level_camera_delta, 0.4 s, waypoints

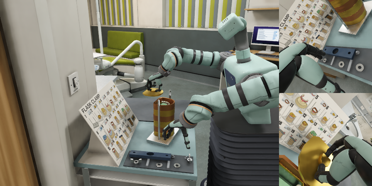R 61 404 1090, 0 100 0, -89 -1 46, 11, tips 15 23 91, 15 55 92, 6 38 53. L 126 477 729, 0 100 0, 71 0 -70, 81, tips 13 10 103, 18 -89 104, 3 -90 105. Base. Camera 1396, -1 35 94, 100 4 0

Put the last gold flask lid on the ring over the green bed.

R548511447500502500489t501509497i501491496m500500500 L501499500500501499500 B500499500
